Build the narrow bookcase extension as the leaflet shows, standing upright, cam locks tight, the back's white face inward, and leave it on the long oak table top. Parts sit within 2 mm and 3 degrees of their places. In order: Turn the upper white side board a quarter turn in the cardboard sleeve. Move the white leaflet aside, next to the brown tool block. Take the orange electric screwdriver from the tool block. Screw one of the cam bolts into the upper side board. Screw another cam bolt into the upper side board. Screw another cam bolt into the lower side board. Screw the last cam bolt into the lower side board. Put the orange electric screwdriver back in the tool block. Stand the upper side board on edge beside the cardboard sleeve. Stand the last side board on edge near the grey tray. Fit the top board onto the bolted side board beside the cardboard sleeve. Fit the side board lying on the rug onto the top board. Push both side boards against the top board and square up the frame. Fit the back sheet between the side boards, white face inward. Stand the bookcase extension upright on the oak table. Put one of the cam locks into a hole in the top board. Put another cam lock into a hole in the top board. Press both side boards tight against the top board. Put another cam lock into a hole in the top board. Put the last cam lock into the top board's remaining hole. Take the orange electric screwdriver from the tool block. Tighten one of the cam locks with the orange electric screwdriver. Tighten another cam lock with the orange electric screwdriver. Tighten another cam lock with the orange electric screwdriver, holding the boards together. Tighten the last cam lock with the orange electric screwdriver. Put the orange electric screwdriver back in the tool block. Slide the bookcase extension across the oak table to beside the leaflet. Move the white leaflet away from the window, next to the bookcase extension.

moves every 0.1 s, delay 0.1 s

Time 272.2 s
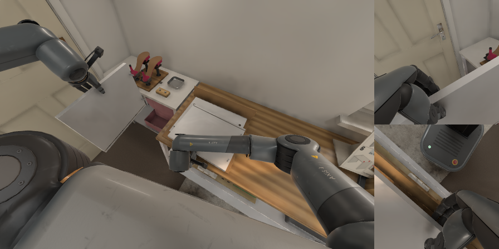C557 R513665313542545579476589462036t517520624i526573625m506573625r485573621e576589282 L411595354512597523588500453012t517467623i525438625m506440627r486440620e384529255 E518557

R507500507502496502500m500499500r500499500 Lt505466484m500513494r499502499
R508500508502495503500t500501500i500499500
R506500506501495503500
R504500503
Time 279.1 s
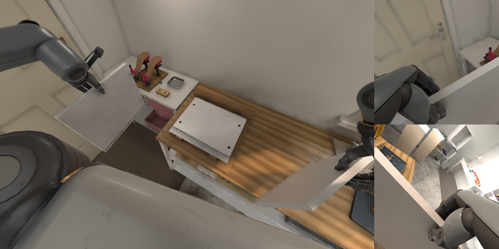C557 R616597271484598491551501414012t517537623i525565625m506565625r486566621e626528215 L410595354512597522588500453012t517468623i525439625m506440626r486440620e383529255 E518557

R541504467500487499500
R540506468500488499500
R539508469501488499500
R538509470501489499500
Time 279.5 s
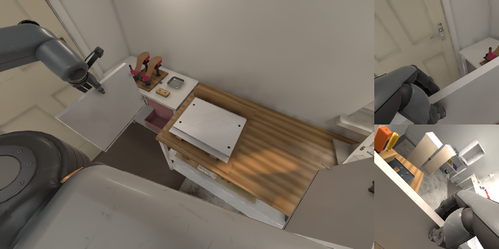C557 R634600257486598488567500426012t517537623i525565625m506565625r486566621e621526198 L410595354512597523588500453012t517468623i525439625m506440626r486440620e383529255 E518557

R537510470500490499500e485497474
R537511471500490499500e486499478
R537510472501490499500
R534509473501491499500
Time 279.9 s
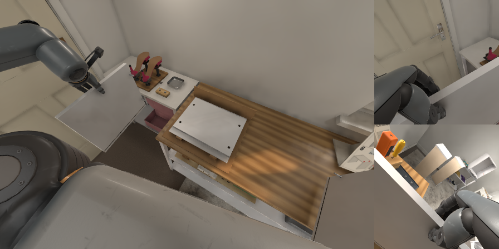C557 R650606244488598486578500438012t517537623i525565625m506565625r486566621e615524188 L410595354512597522588500453012t517468623i525439625m506440626r486440620e383529255 E518557

R529507477500492499500
R521505483500494499500
R514502489501496499500
R506499495
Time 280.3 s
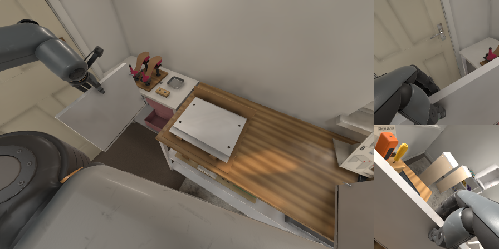C557 R663610234490598484585500448012t517537623i525565625m506565625r486566621e611522184 L410594354512597523588500453012t517468623i525439625m506440626r486440620e383529255 E518557

R501497498500500500500
R499497499
hold
R500498499500500499500
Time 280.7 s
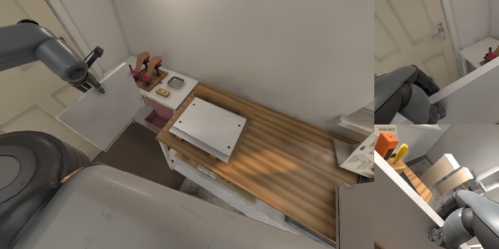C557 R665610233491598484586500449012t517537623i525565625m506565625r486566621e611522183 L410594354512597523588500453012t517468623i525439625m506440626r486440620e383529255 E518557

R500501500499500498500
R499503500498500497500
R499504500499500497500
R500504499
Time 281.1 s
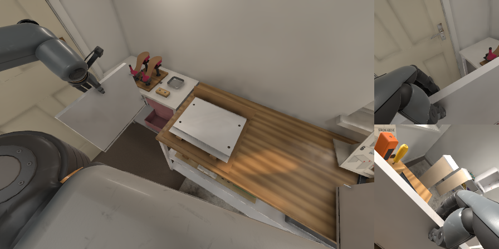C557 R665612233493598482586497449012t517537623i525565625m506565625r486566621e612522185 L410594354512597523588500453012t517468623i525439625m506440626r486440620e383529255 E518557

R500503499500500499500
R499502499
hold
hold
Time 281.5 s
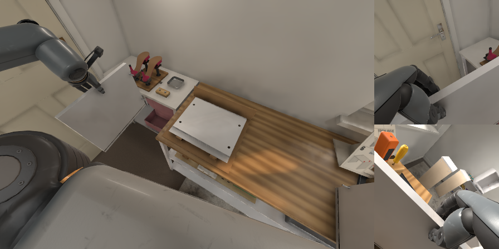C557 R665614234495598482586495449012t517537623i525565625m506565625r486566621e613522186 L410594354512597523588500453012t517468623i525439625m506440626r486440620e383529255 E518557

hold
R500502497t504529486i499482493m500492496r500497499
Rt502514495i499492497m500496498r500499500
Rt500499500i500501500m500500501r500501500
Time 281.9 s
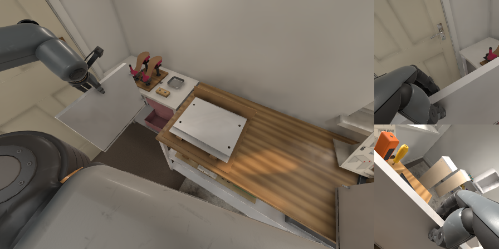C557 R665614234495598482586495449012t517537623i525565625m506565625r486566621e613522186 L410595354512597523588500453012t517468623i525439625m506440626r486440620e383529255 E518557

Rm500501500 Lr499502500
Rt500499500i500502500m500502500r500502500 Lr499502500
Rt500499500i500502500m500502500r500503500 Lr499502500
Rt500497500i500504500m500504500r500504500 Lr499502499
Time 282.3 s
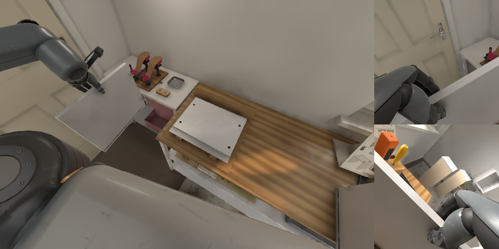C557 R665614233495598482586495449016t517534623i525567625m506567625r486567621e613522186 L411595354512597522588500453012t517468623i525439625m506440626r486440620e383529255 E518557

Rt499486500i501509500m500509500r499509500 Lr499502499
Rt500482500i501512500m500512500r499512500
Rt500486500i501508500m500508500r499509500
Ri500502500m500503500r500504500 Lt505467485r499501500
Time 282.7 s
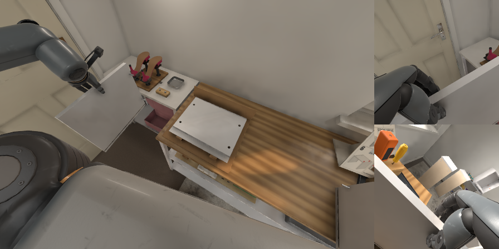C557 R665614233495598482586495449035t517524624i526575625m506575625r485576621e613522186 L411594354512597523588500453012t517468623i525439625m506440626r486440620e384529255 E518557

Ri500499500r500499500 Lr499501500
Rt500499500r500498500 Lr499501500
R501502499 Lr499502499
Li499517493r499502499
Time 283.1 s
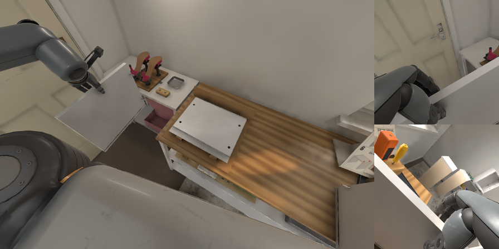C557 R665614233495598482586495449045t517516623i526578625m506578625r485579621e613522186 L411594354512597523588500453012t517468623i525439624m506440626r486440620e383529255 E518557

Li499517493r499502499
Li499517493r499501500
Li499517493r499501500
Li499517493r499501500
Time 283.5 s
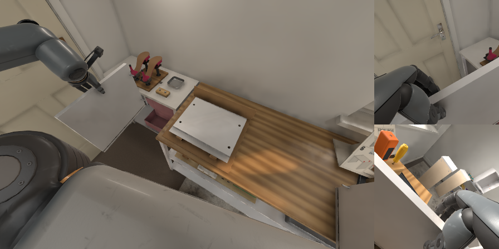C557 R665614233495598482586495449045t517516623i526578625m506578625r485578621e613522186 L411594354512597523588500453012t517468623i525439624m506440626r486440620e383529255 E518557

Li499517493r499502499
Li499517493r499502499
Li499517493r499502499
Li499517493r499501500
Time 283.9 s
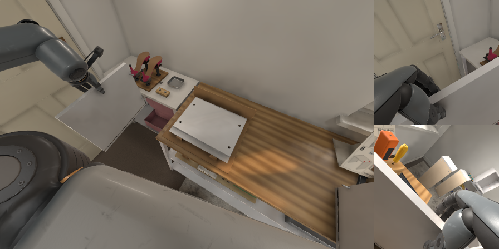C557 R665614233495598482586495449045t517516623i526578625m506578625r485578621e613522186 L411594354512597523588500453012t517468623i525439624m506440626r486440620e384529255 E518557

Li499517493r499501500
R501502498 Lt505466484i499517493r499501500
Li499517493r499502500
Li499517493r499502499
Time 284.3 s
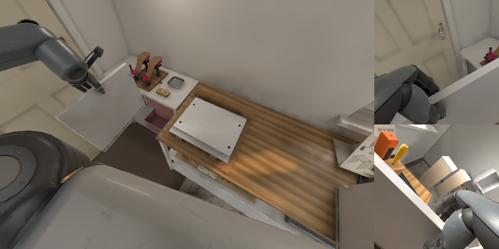C557 R665614233495598482586495449045t517516623i526578625m506578625r485578621e613522186 L411594354512597523588500453012t517468623i525439624m506440626r486440620e384529255 E518557

Lr499502499
Lr499502499
Lr499501500
Lr499501500
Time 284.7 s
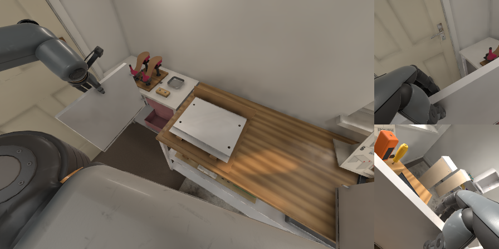C557 R665614233495598482586495449045t517516623i526578625m506578625r485578621e613522186 L411594354512597523588500453012t516468623i525439624m506440626r486440620e384529255 E518557

Lr499501500
Lr499502499
Lr499502499
Lr499502499
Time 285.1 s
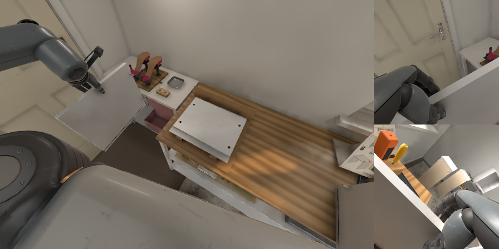C557 R665614233495598482586495449045t517516623i526578625m506578625r485578621e613522186 L411594354512597523588500453012t516468623i525439624m506440626r486440620e384529255 E518557

Lr499501500
R500494499 Lt506466484r499501500
R500484499e493500490 Lr499501500
R500474500e491500487 Lm500514493r499502500
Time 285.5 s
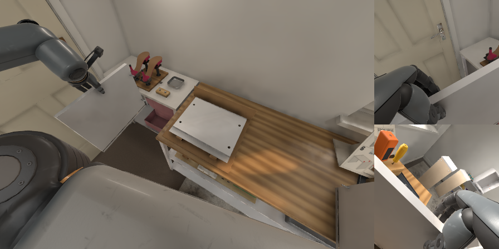C557 R665613233495598482586495449045t517516623i526577625m506578625r485578621e613522185 L411594354512597522588500453012t516468623i525439624m506440626r486440620e383529255 E518557

R500467502500499500500e490498488 Lr499502499
R497477517500496498500e499500499 Lr499502499
R492493536501492495500 Lr499502499
R489506548501490494500 Lr499501500
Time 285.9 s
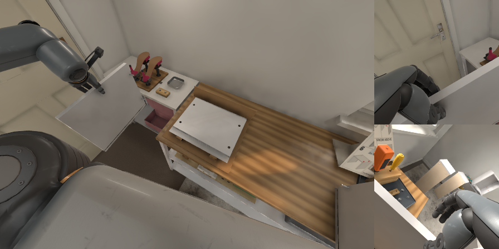C557 R664601237497598482587494451045t517516623i526577625m506578625r485578621e611522182 L411595354512597523588500453012t517468623i525439624m506440626r486440620e384529256 E518557

R488512551502490494500 Lr499501500
R484516549503489495500 Lr499501500
R481518545504489495500 Lr499502500
R478520542505489495500 Lr499502499
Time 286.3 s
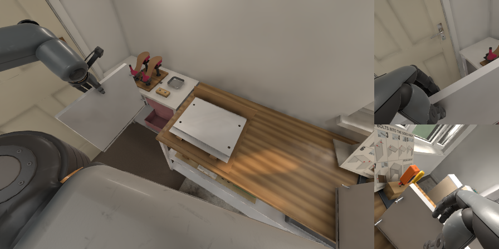C557 R658605258508599485593487465045t517516623i526577625m506578625r485578621e619524193 L411595353512597522588500453012t517468623i525439624m506440626r486440620e383529255 E518557

R476522541506489496500 Lr499502499
R474523539506490497500 Lr499502499
R472523538507490497500 Lr499501500
R469521536507489498500 Lr499501500
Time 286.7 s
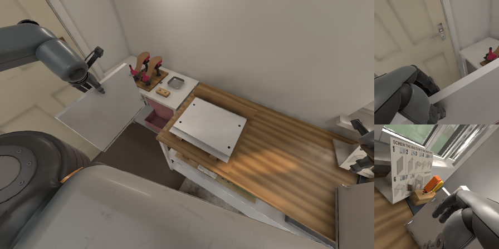C557 R648614277516599494596483479045t517516623i526577625m506578625r485578621e625529208 L411595354512597523588500453012t517468623i525439624m506440626r486440620e384529255 E518557

R466520534507489499500 Lr499501500
R464519532508489499500e505509529 Lr499502500
R463518531509489500500e502508531 Lr499502499
R461516529508489501500e501510529 Lr499502499
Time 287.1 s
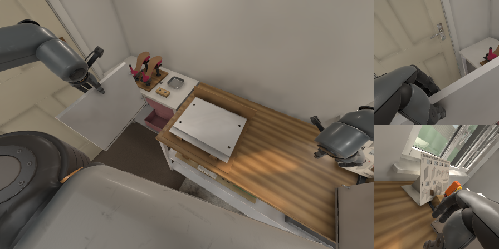C557 R634623294518598508598482493045t517516623i526577625m506578625r485578621e629535222 L411595354512597523588500453012t517468623i525439624m506440626r486440620e383529255 E518557

R459516527508489501500 Lr499502499
R457515524509490502500 Lr499501500
R456514523509490503500 Lr499501500
R455513520508489504500 Lr499501500
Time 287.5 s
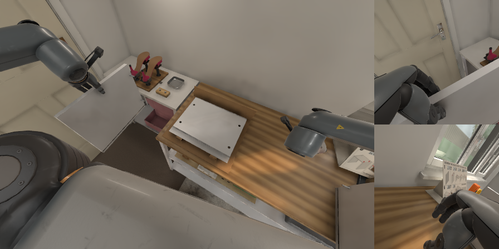C557 R615629307515596522598484507045t517516623i526577625m506578625r485578621e629541235 L411595354512597522588500453012t517468623i525439624m506440626r486440620e384529255 E518557

R454513518508489504500 Lr499502499
R454513515508489505500 Lr499502499
R454514513508490505500 Lr499502499
R454515509508490506500e490515523 Lr499501500
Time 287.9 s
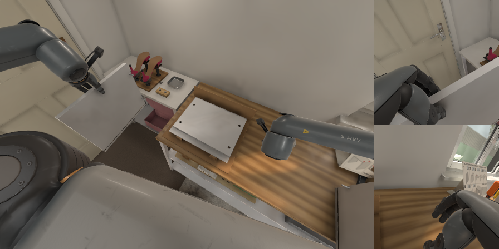C557 R595635316504594535597488521045t517516623i526577625m506578625r485578621e626549246 L411595354512597523588500453012t517468623i525439624m506440626r486440620e384529255 E518557

R455516507507490506500 Lr499501500
R456517505506491507500 Lr499501500
R456518503506491507500 Lr499501500
R456518501506491507500e487516520 Lr499502499
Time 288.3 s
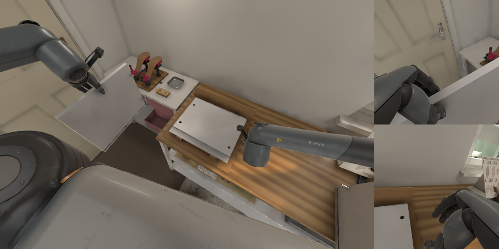C557 R574641321490589544594493534045t517516623i526577625m506578625r485578621e622557256 L411595354512597523588500453012t517468623i525439624m506440626r486440620e384529255 E518557

R456518500506491507500e478498536 Lr499502499
R463520501505492506500e467484548 Lr499502499
R472523501504494505500e462481547 Lr499501500
R485523500e468487534 Lr499501500
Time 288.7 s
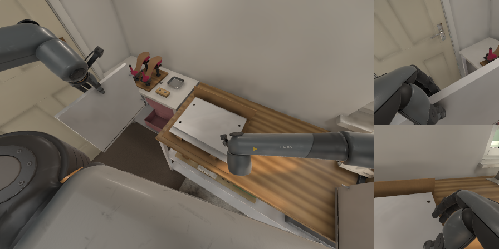C557 R554649322476583549589499546045t517516623i526577625m506578625r485578621e611559271 L411594354512597523588500453012t517468623i525439624m506440626r486440620e383529255 E518557

R496519499e478494520 Lr499501500
R501512498500500500500e490497509 Lr499501500
Lr499502500
R501501499 Lr499502499
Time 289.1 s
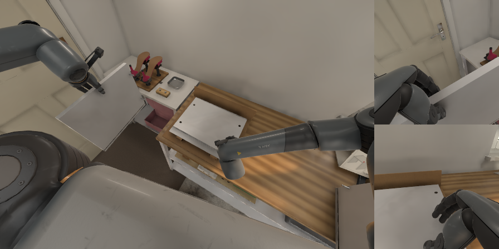C557 R550657322472582550588500548045t517516623i526577625m506578625r485578621e601557281 L411595354512597523588500453012t517468623i525439624m506440626r486440620e384529255 E518557

Lr499502499
Lr499502499
Lr499501500
Lt506466484r499501500
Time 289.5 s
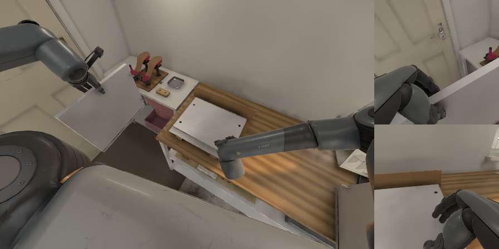C557 R550657322472582550588500548045t517516623i526577625m506578625r485578621e601557281 L411595354512597522588500453012t517468623i525439624m506440626r486440620e384529255 E518557

R501500499 Lr499501500
Lr499502499
Lr499502499
Lr499502499
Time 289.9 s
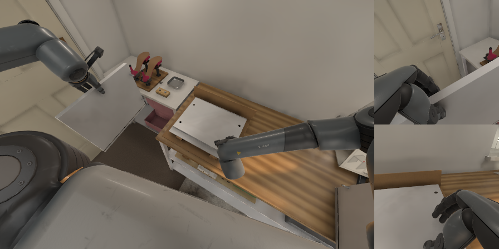C557 R550657322472582550588500548045t517516623i526577625m506578625r485578621e601557281 L411595354512597523588500453012t517468623i525439624m506440626r486440620e383529255 E518557

Lr499501500
Lr499501500
Lr499501500
Lr499501500
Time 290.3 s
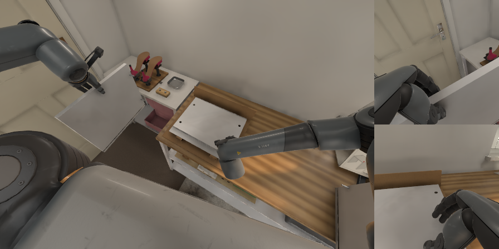C557 R550657322472582550588500548045t517516623i526577625m506578625r485578621e601557281 L411595354512597523588500453012t517468623i525439624m506440626r486440620e384529255 E518557

Lr499502500
R501504499 Lr499502499
R500510499e493500505 Lr499502499
R500515499e489501508 Lr499502499
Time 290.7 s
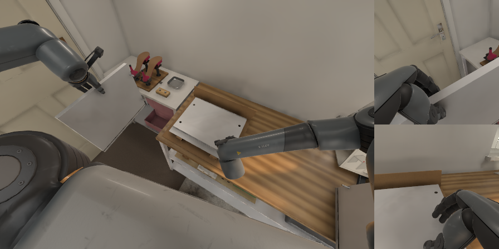C557 R550657322472582550588500548045t517516623i526577625m506578625r485578621e601557281 L411595354512597523588500453012t517468623i525439624m506440626r486440620e384529255 E518557

R500515500e489500508 Lr499501500
R500511497e490499507 Lr499501500
R498507491e492497506 Lr499501500
R497505485e492499505 Lr499502499
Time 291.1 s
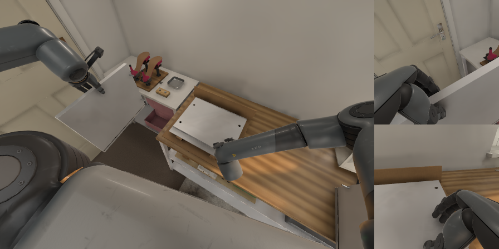C557 R550663322472582550588500548045t517516623i526577625m506578625r485578621e596559284 L411595354512597522588500453012t517468623i525439624m506440626r486440620e384529255 E518557

R495505478e493499505 Lr499502499
R495504473r500498500e493501504 Lr499502499
R494504471r500497500e493502504 Lr499501500
R494504472r500496500e492503504 Lr499501500
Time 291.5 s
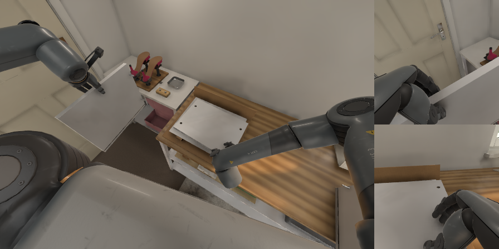C557 R548663315473582551587499549045t517516623i526577625m506578625r484580621e592559287 L411595354512597523588500453012t517468623i525439624m506440626r486440620e384529255 E518557

R494504472e491504504 Lr499501500
R494504472r500495500e493505503 Lr499502500
R494504472e493507502 Lr499502500
R493503472e492508502 Lr499502499
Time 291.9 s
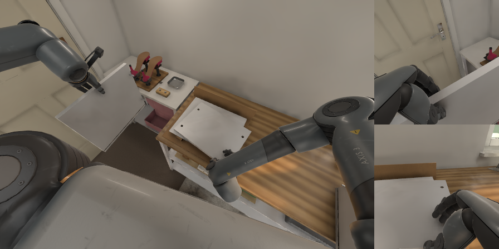C557 R545663305473582551587498549045t517516623i526577625m506578625r485579621e588561289 L411595354512597522588500453012t517468623i525439624m506440626r486440620e384529255 E518557

R493503472e491509502 Lr499502499
R494503472e490509502 Lr499502499
R494503472e489509502 Lr499501500
R495500476e485504504 Lr499501500
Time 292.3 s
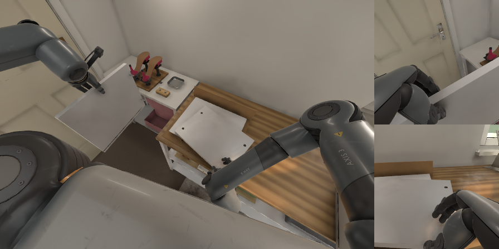C557 R542663295473582551587499549045t517516623i526577625m506578625r485578621e583565290 L411595354512597522588500453012t517468623i525439624m506440626r486440620e384529255 E518557

R497493483r500497500e484490509 Lr499501500
R499486492e484482509 Lr499502499
R501484498r500499500e487476509 Lr499502499
R501487500r500502500e489477508 Lr499502499
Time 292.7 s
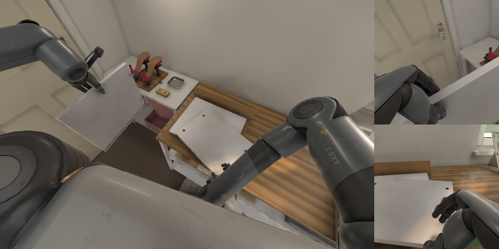C557 R540660288472582550587500549045t517516623i526577625m506578625r485575621e576564292 L411595354512597523588500453012t517468623i525439624m506440626r486440620e384529255 E518557

R501494500 Lr499501500
Rr500502500 Lr499501500
Lr499501500
Rr500501500 Lr499502499
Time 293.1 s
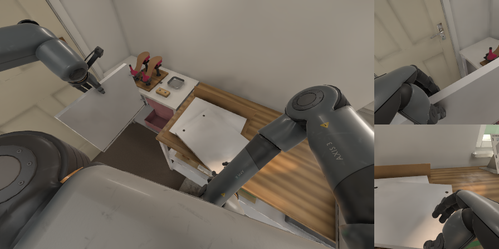C557 R540656289472582550588500548045t517516623i526577625m506578625r485577621e573559294 L411595354512597522588500453012t517468623i525439624m506440626r486440620e384529255 E518557

Lr499502499
Lr499502499
Lr499501500
Lr499501500
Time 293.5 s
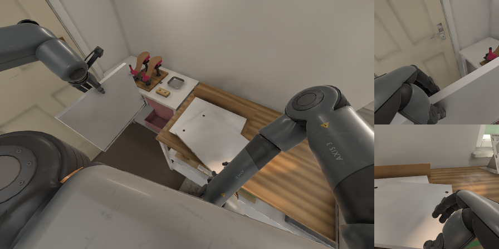C557 R540656289472582550588500548045t517516623i526577625m506578625r485578621e573559294 L411595354512597523588500453012t517468623i525439624m506440626r486440620e384529255 E518557

Lr499501500
Lr499502499
Lr499502499
Lr499502499
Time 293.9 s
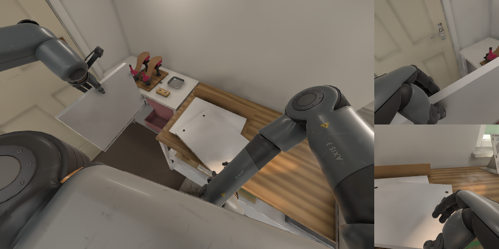C557 R540656289472582550588500548045t517516623i526577625m506578625r485578621e573559294 L411595354512597523588500453012t517468623i525439624m506440626r486440620e384529255 E518557

Lr499501500
Lr499501500
Lr499501500
Lr499502500
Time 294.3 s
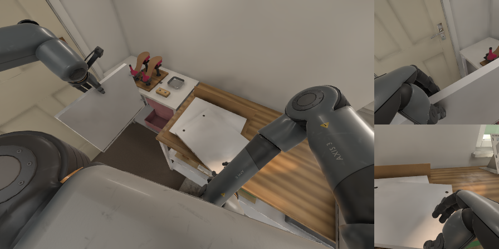C557 R540656289472582550588500548045t517516623i526577625m506578625r485578621e573559294 L411595354512597523588500453012t517468623i525439624m506440626r486440620e384529255 E518557

Lr499502499
Lr499502499
Lr499502499
Lr499501500
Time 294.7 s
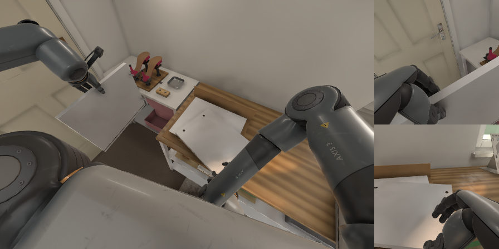C557 R540656289472582550588500548045t517516623i526577625m506578625r485578621e573559294 L411595354512597523588500453012t517468623i525439624m506440626r486440620e384529255 E518557

R500498499 Lr499501500
R499491499500501501500e493484504 Lr499501500
R497488499500503504500m500499500e490481504 Lr499502499
R492492500501505508500e494488502 Lr499502499
